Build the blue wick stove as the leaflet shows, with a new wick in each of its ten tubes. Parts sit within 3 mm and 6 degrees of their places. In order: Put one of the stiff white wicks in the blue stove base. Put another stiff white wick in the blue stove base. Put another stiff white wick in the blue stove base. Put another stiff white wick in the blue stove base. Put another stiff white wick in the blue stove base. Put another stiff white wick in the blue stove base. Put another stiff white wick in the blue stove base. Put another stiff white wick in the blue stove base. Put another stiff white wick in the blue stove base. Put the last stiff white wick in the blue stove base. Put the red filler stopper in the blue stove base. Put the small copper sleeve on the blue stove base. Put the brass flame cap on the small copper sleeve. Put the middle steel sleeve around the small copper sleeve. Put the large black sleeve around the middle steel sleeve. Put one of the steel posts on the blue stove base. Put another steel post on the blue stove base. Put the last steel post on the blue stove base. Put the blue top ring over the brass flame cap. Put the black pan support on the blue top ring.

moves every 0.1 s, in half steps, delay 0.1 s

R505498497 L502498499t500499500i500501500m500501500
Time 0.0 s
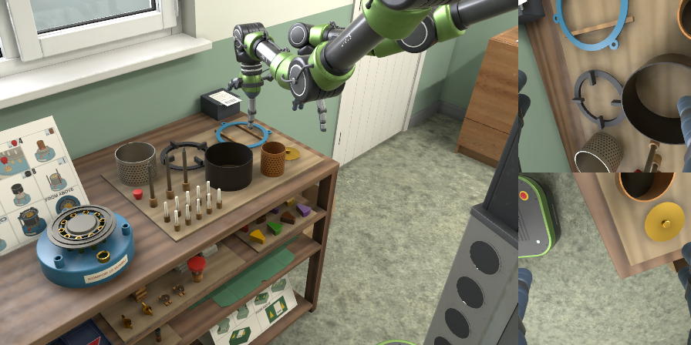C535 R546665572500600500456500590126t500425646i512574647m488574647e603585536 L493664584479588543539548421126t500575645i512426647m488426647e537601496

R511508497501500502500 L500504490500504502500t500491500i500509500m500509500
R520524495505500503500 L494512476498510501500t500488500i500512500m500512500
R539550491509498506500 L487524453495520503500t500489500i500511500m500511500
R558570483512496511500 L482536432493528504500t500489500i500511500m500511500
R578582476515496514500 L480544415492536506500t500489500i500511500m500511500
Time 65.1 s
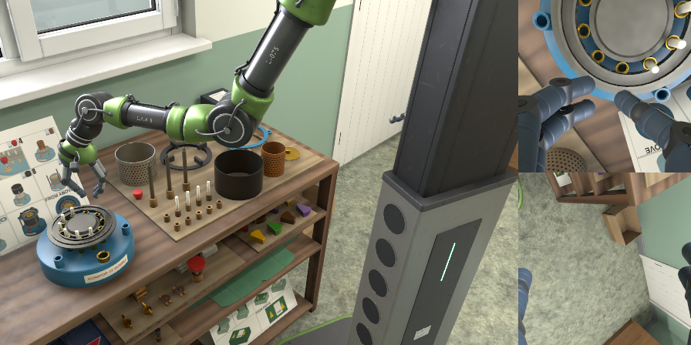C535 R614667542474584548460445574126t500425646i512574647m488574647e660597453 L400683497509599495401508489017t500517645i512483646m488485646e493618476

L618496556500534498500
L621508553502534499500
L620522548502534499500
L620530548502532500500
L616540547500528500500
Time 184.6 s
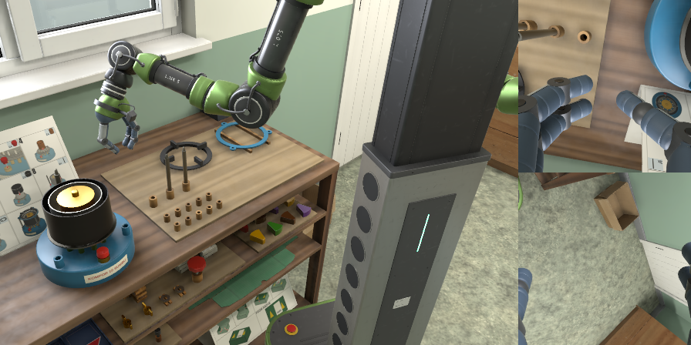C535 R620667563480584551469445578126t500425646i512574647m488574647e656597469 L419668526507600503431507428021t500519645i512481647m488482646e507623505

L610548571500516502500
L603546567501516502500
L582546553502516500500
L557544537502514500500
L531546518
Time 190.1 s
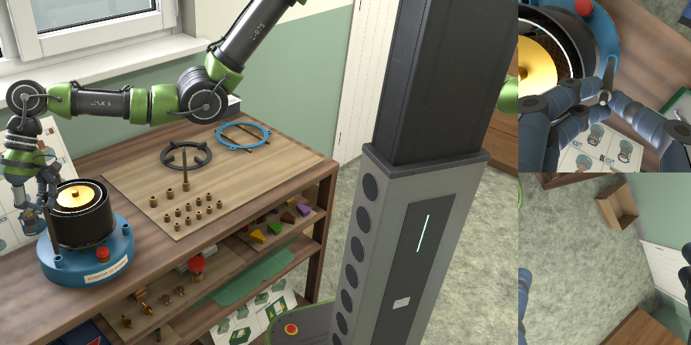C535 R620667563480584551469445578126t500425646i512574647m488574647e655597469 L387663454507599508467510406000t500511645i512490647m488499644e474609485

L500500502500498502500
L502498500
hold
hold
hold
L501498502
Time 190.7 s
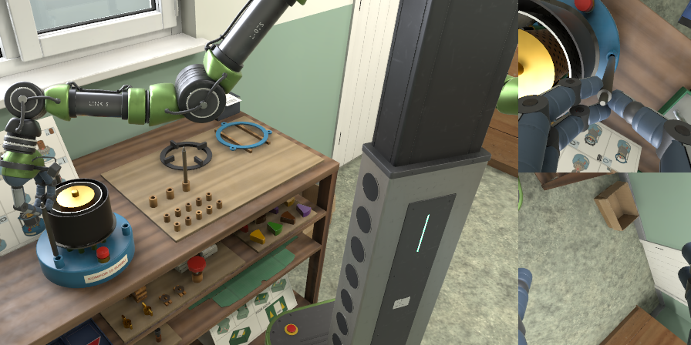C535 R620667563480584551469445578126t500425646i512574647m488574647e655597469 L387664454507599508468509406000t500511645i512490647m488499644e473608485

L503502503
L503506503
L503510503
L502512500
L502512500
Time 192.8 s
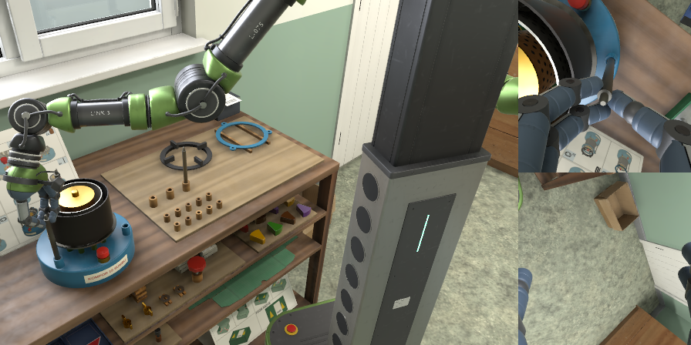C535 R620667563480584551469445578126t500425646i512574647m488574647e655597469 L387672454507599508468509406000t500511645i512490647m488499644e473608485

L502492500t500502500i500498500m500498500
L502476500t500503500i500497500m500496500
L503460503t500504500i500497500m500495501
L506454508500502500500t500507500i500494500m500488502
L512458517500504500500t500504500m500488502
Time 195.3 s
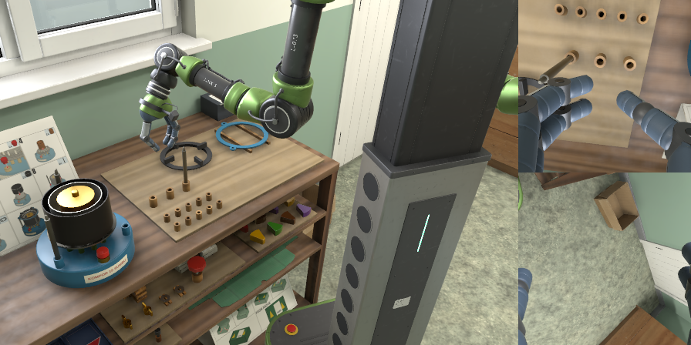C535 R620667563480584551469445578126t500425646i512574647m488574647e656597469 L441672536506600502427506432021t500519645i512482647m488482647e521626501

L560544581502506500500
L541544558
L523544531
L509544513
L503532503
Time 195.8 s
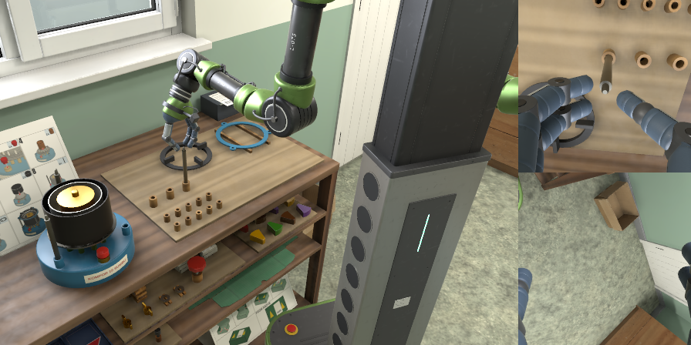C535 R620667563480584551469445578126t500425646i512574647m488574647e656597469 L451681550506600502425505434021t500519645i512482647m488482647e523626501

L500516500500502500500
hold
hold
L500502500t500497501i500505500m500504500
L500504498t500496501i500506500m500505500
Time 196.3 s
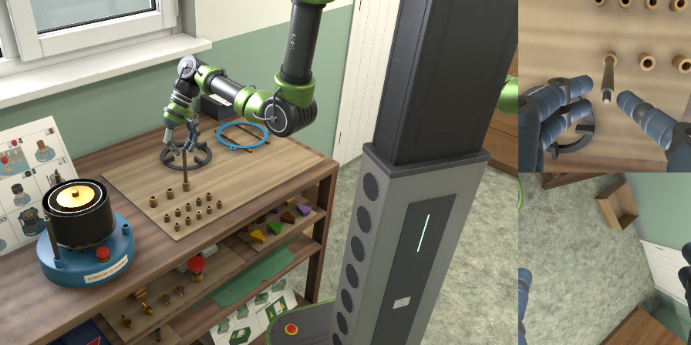C535 R620667563480584551469445578126t500425646i512574647m488574647e656597469 L451684550506600502425506434021t500519645i512482647m488482647e523626501

L500504498t500496500m500505500
Lt500494500i500506500m500505500
Lt500494500i500506500m500505500
Lt500495500i500506500m500505500
Lt500500499i500501500m500505500
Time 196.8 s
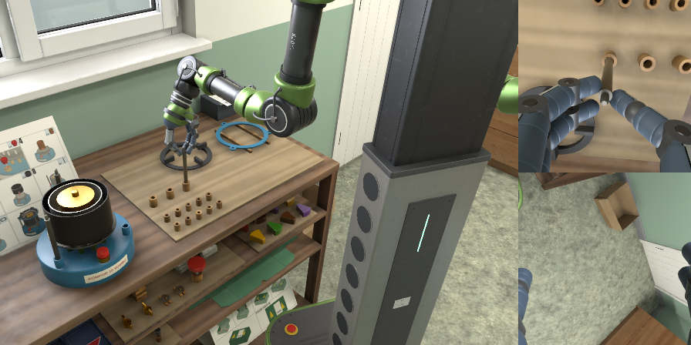C535 R620667563480584551469445578126t500425646i512574647m488574647e656597469 L451685550506600502425506434007t500513646i512489648m488489647e523626501

Lt500500499i500501499m500505500
Lt500496498i500505498m500501499
Lt500491497i500508497m500503498
L500500500t500488496i500510496m500505497
Lt500488495i500512495m500506497
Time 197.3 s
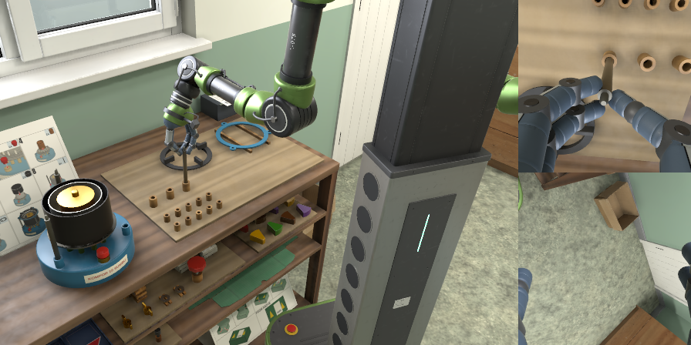C535 R620667563480584551469445578126t500425646i512574647m488574647e656597469 L451685550506600502425506434002t500511645i512489647m488494645e523626501

Lt500490496m500504498
L502496500i500513495
L502478500
L500456498
L495444486500494500500
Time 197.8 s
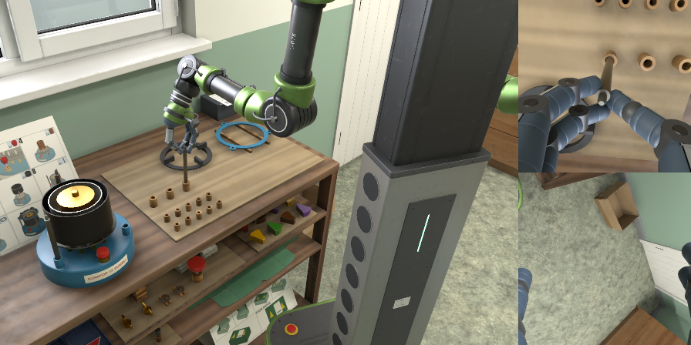C535 R620667563480584551469445578126t500425646i512574647m488574647e656597469 L451682551506600502425506434000t500510645i512489647m488498643e523626501

L489440468500488498500
L476438438500482498500
L464434411500478498500
L457434390500476498500
L453436381500474498500
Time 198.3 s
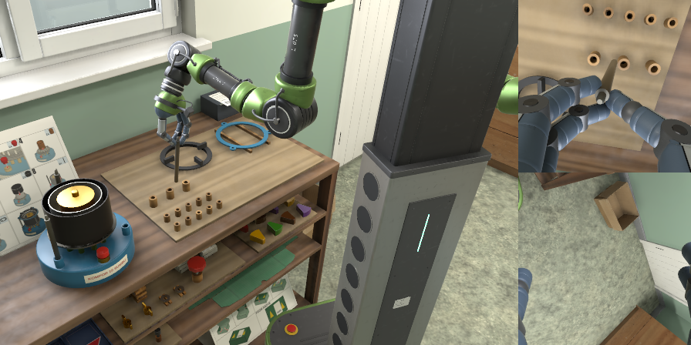C535 R620667563480584551469445578126t500425646i512574647m488574647e656597469 L447670540506600503432507427000t500509645i512489648m488498643e523626500

L452442377500470498500
L449448374500466498500
L445464373500462498500
L441480372499462498500
L437496373498466500500t500492497i500514494
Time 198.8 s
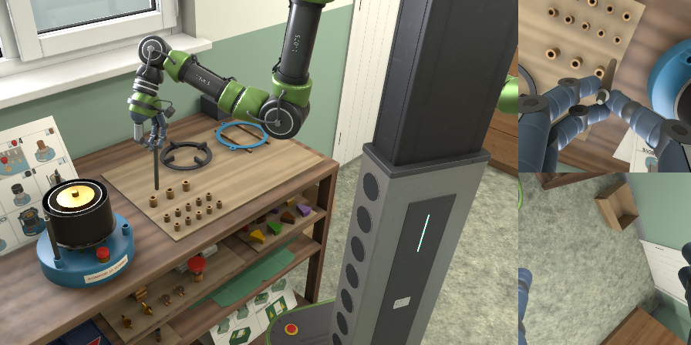C535 R620667563480584551469445578126t500425646i512574647m488574647e656597469 L436660514507600507451509413000t500509645i512489648m488498643e520626500

L432506374498472500500
L431514378500474500500
L437518388500474500500
L452516418500476500500
L473514452498480500500
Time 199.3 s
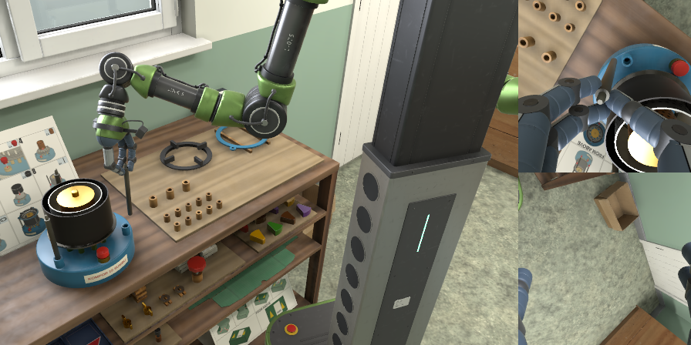C535 R620667563480584551469445578126t500425646i512574647m488574647e655597469 L422662488507599509471510405000t500509645i512489648m488498643e509624498

L489508479
hold
L500500498500498502500
L502498500
hold
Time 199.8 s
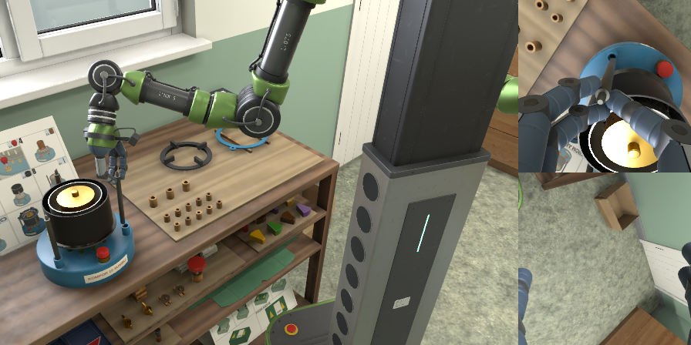C535 R620667563480584551469445578126t500425646i512574647m488574647e656597469 L420664484506599509478510403000t500509645i512489648m488498643e505623497

hold
L504500501
L507500504
L511502505
L509506504
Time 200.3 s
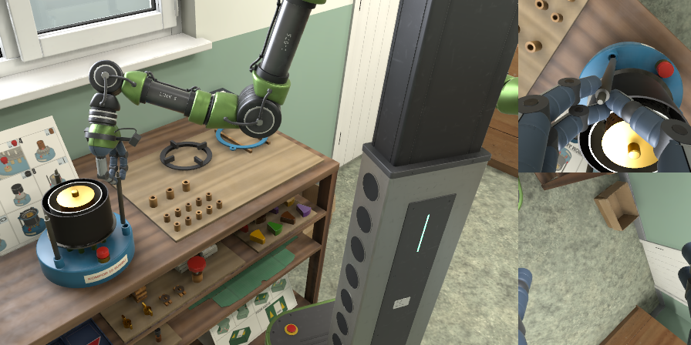C535 R620667563480584551469445578126t500425646i512574647m488574647e656597469 L420664484506599509478510403000t500509645i512489648m488498643e505623497

L508510502
L504512501
L502512500i500515494
L500512500
L500512500
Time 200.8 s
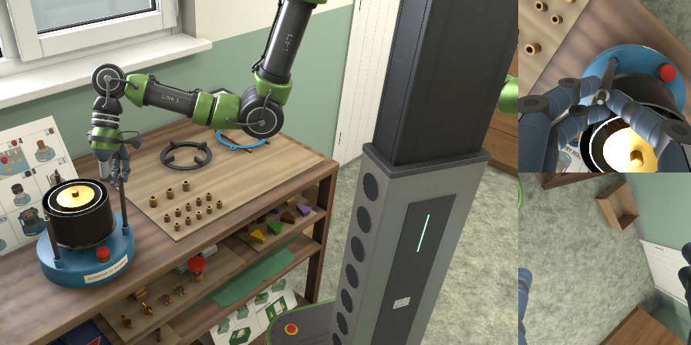C535 R620667563480584551469445578126t500425646i512574647m488574647e656597469 L421666484506599509478510403000t500509645i512489648m488498643e507624497

L499512498
L497512497
L497512497
L497512497
L499512498
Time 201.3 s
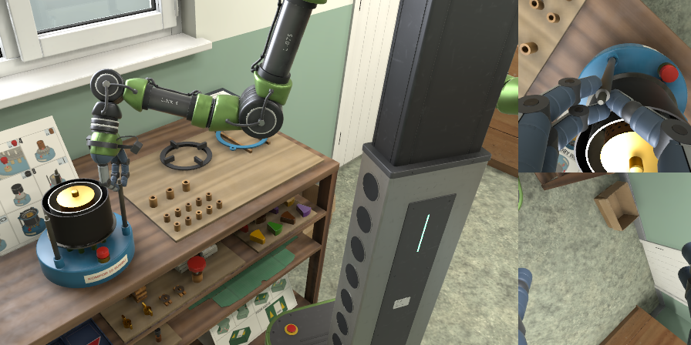C535 R620667563480584551469445578126t500425646i512574647m488574647e656597469 L420669484506599509478510403000t500510645i512489648m488498643e506624497

L500512500
L502512500
L502512500
hold
hold
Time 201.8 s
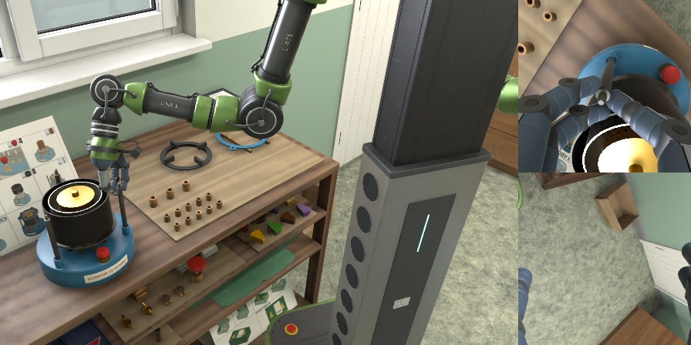C535 R620667563480584551469445578126t500425646i512574647m488574647e656597469 L420672484506599509478510403000t500510645i512489648m488498643e506624497

L502500500
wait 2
Lt500496499i500508497
L502496500t500501500i500501500m500501500
Lt500501500i500498500m500498500
L502492500t500502499i500497499m500496500
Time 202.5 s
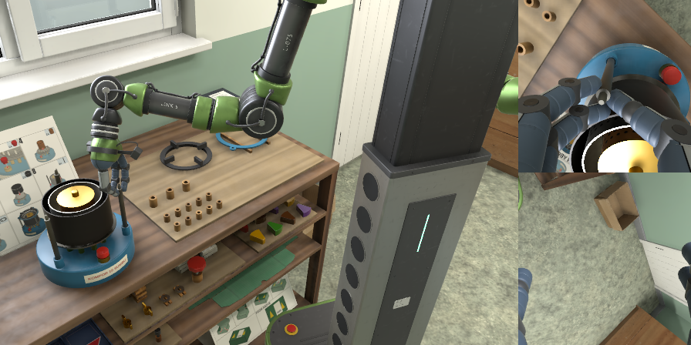C535 R620667563480584551469445578126t500425646i512574647m488574647e656597469 L420672484506599509478510403001t500511646i512488648m488499643e506624497

L502476500t500503499i500496499m500495500
L501458502t500508499i500493499m500489501
L506452518500506500500t500516500i500486499m500480502
L511454540500514500500t500522501i500480500m500473503
L520460575498528500500t500526501i500476500m500470502
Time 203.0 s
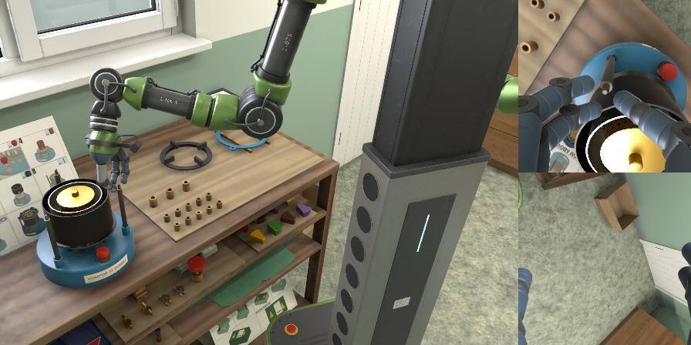C535 R620667563480584551469445578126t500425646i512574647m488574647e656597469 L420667484506599509477510403019t500519645i512480647m488488644e506624497

L528462604498538500500t500527500i500474500m500470501
L533464624498544501500t500527499i500473499m500470500
L536464630500548502500t500525499i500474499m500473500
L537468633500548502500t500517500m500481500
L539472631500550500500
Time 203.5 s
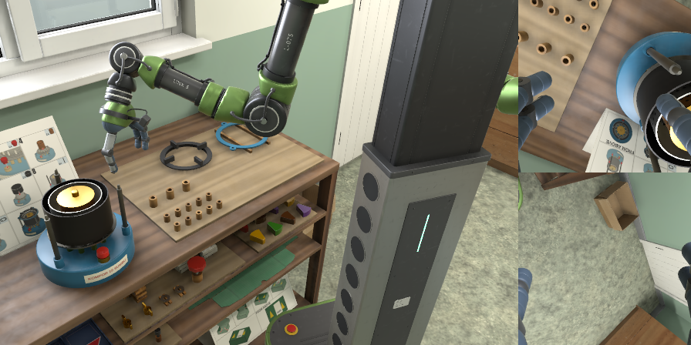C535 R620667563480584551469445578126t500425646i512574647m488574647e656597469 L425659505507600505453508412100t500559645i512442647m488443647e511624501

L546480629500550500500
L551488626502550500500
L556496623501550502500
L559502620501548502500
L564508617501548502500
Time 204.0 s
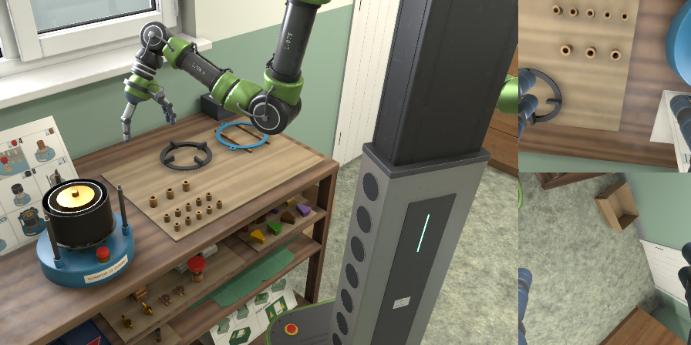C535 R620667563480584551469445578126t500425646i512574647m488574647e656597469 L434655532507600502424507435118t500568646i512433646m488433647e515625504

L566514615502548500500
L571520614502550500500
L573526613502550500500
L575530611501550502500
L576534610501548502500
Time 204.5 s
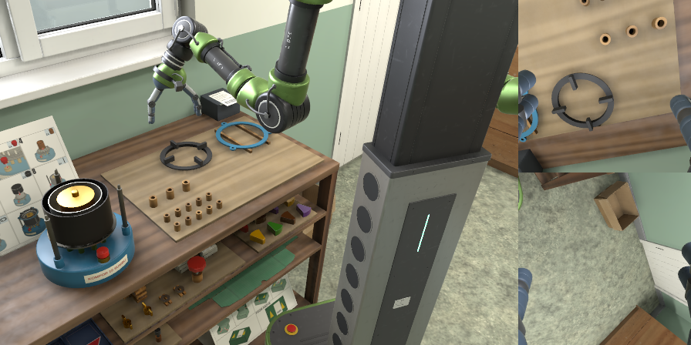C535 R620667563480584551469445578126t500425646i512574647m488574647e656597469 L449659559506600499405505470118t500568646i512433646m488433647e520625505

L576536610502548500500
L575538611502548500500
L575542611504550501500
L575546611504550501500
L573550611504550501500
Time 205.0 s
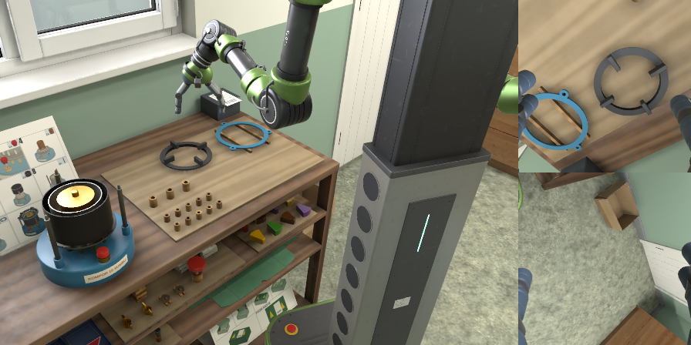C535 R620667563480584551469445578126t500425646i512574647m488574647e656597469 L463666581504600497400504501118t500568646i512433646m488433647e521625508

L571552610504548501500
L570556610504548501500
L568560610504548501500
L566566609504548501500
L562570606504548501500
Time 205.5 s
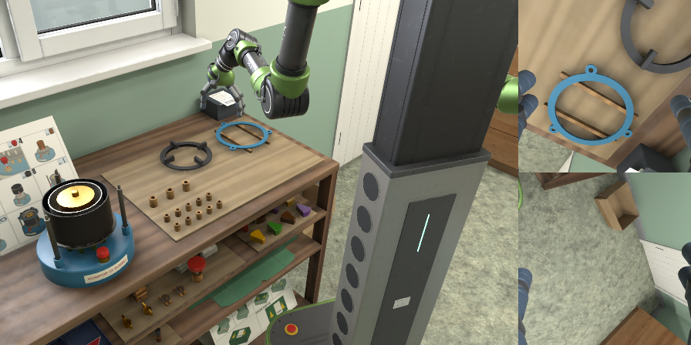C535 R620667563480584551469445578126t500425646i512574647m488574647e656597469 L480679607502600498408503540118t500568646i512433646m488433647e520623520

L559578601504548501500
L555586594504548501500
L546596579504546501500
L536602563504544501500
L523592539504536499500
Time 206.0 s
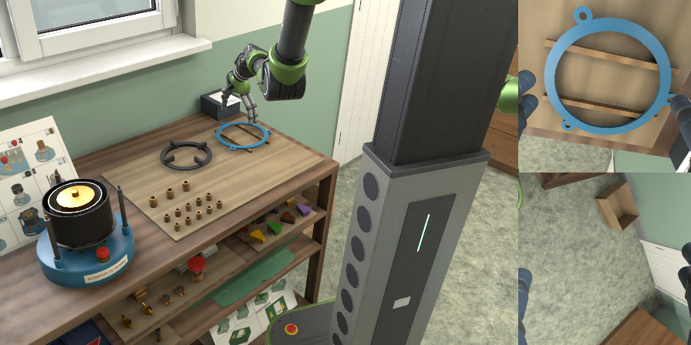C535 R620667564480584551469445578126t500425646i512574647m488574647e656597469 L491695626500600498425501567118t500568646i512433646m488433647e520619533

L512572519502526499500
L503544505
hold
hold
L499500498502500500500
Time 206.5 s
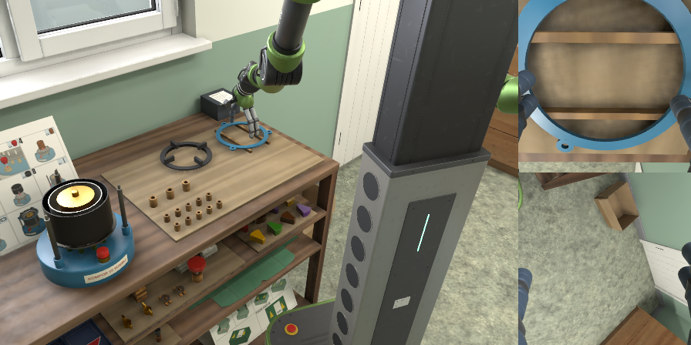C535 R620667564480584551469445578126t500425646i512574647m488574647e656597469 L494709631500600499438501579118t500568646i512433646m488433647e519614542

hold
hold
L500514498
L500530498
L500540498502500500500
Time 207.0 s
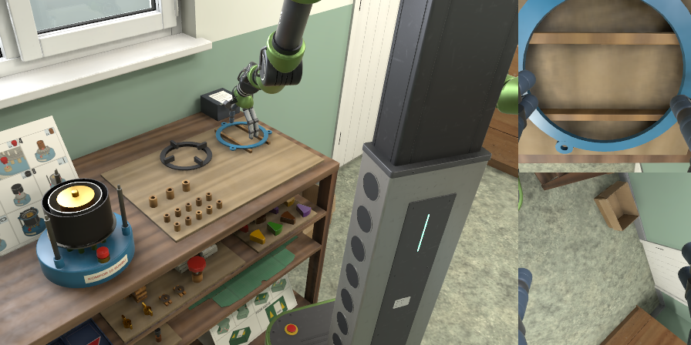C535 R620667564480584551469445578126t500425646i512574647m488574647e656597469 L494710631500600500438500579118t500568646i512433646m488433647e519614542

L500538498
L500524498
hold
L500502498
hold
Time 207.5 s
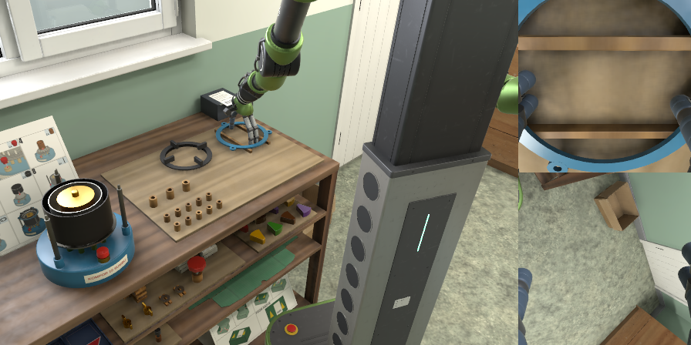C535 R620667564480584551469445578126t500425646i512574647m488574647e656597469 L494717631500600500438500579118t500568646i512433646m488433647e518610548

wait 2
Lt500503500i500497500m500495499
hold
Lt500504500i500497500m500495499
Lt500505499i500497500m500496499
Lt500505499i500497500m500496499
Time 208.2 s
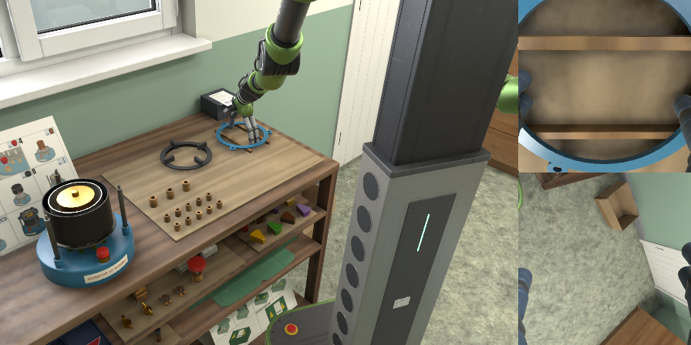C535 R620667564480584551469445578126t500425646i512574647m488574647e656597469 L494717631500600501438500579126t500572646i512429646m488428646e518610548

Lt500507497i500496499m500495498
Lt500509497i500496499m500493498
Lt500511495i500495498m500491496
Lt500514494i500493498m500489496
Lt500515492i500491496m500489495
Li500489495
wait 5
L499498496
hold
hold
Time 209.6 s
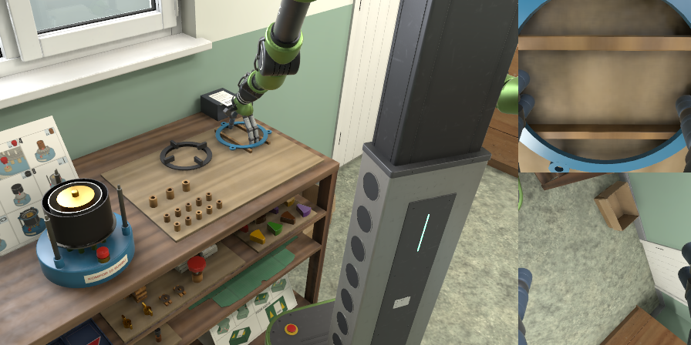C535 R620667564480584551469445578126t500425646i512574647m488574647e656597469 L494717631500600500438500579126t500574646i512428647m488430647e517610549

hold
L497484495501496502500
L491466487501492502500
L475446467501484502500
L460430447502474500500
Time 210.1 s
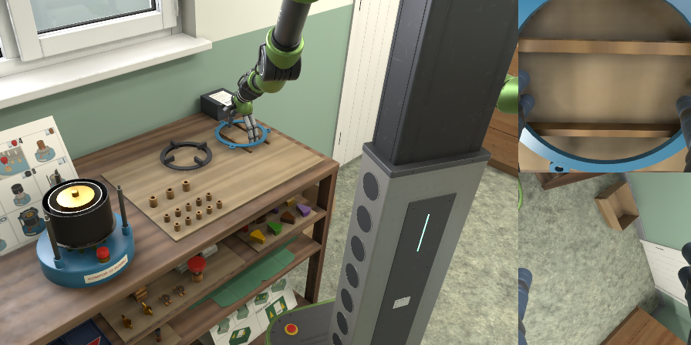C535 R620667564480584551469445578126t500425646i512574647m488574647e656597469 L492713629499600501435499576126t500574646i512429647m488430647e518614542

L446416427502466500500
L438408419500462500500
L433406413500460500500
L431408413500460500500
L431410411500458500500
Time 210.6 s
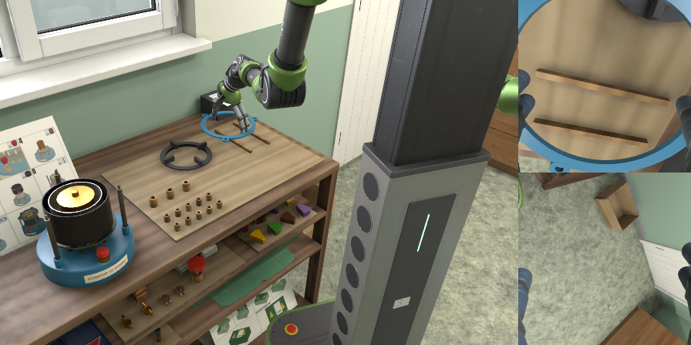C535 R620667563480584551469445578126t500425646i512574647m488574647e656597469 L481697614499600501419499559126t500574646i512429647m488430647e519621525

L430412408500458500500
L429418404500458500500
L428422402498458500500
L426428399498456500500
L425432397500456502500
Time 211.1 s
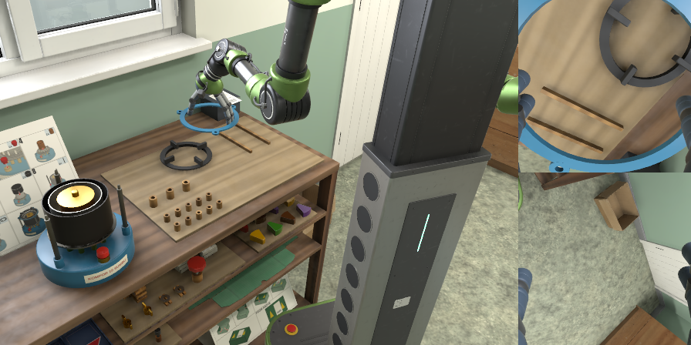C535 R620667563480584551469445578126t500425646i512574647m488574647e656597469 L466679595500600501405499531126t500574646i512429647m488430647e521625512

L426438393500454502500
L424444390500454502500
L425450389498454500500
L423458386498456500500
L424466382498456500500
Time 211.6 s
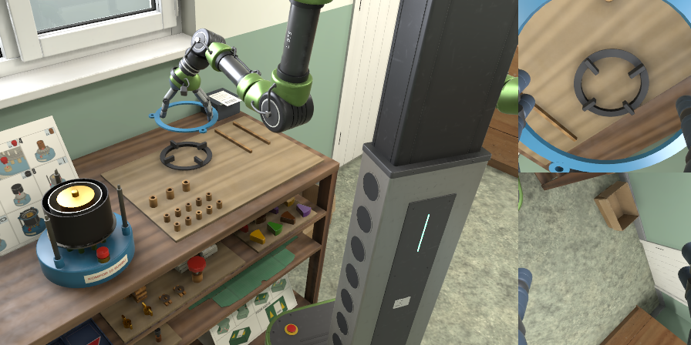C535 R620667563480584551469445578126t500425646i512574647m488574647e656597469 L451668572500600501400500499126t500574646i512429647m488430647e521625505

L425472380498454501500
L425478380500454502500
L423482378500454502500
L423486378500456502500
L426490376498456501500
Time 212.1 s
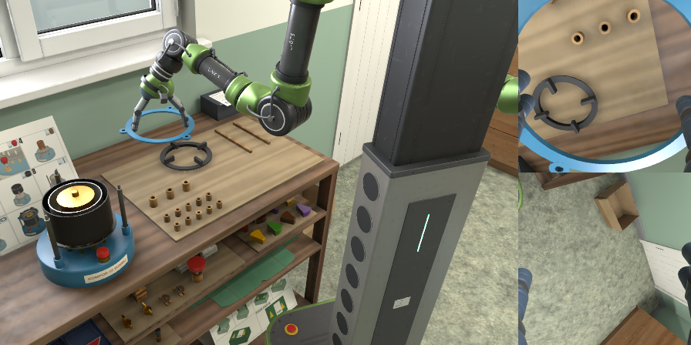C535 R620667563480584551469445578126t500425646i512574647m488574647e656597469 L435663546500600501406500466126t500574646i512429647m488430647e520626502

L426496376498456501500
L428500377498456500500
L428502377500456500500
L428504375500456502500
L428504375498456501500
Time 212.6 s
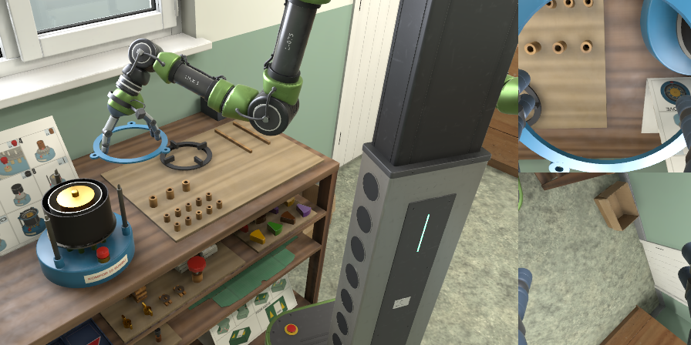C535 R620667563480584551469445578126t500425646i512574647m488574647e656597469 L420663520500600501421501438126t500574646i512429647m488430647e514625502

L428504375498456501500
L428504375498456501500
L429506377500458502500
L433506380500458500500
L437504388500462500500
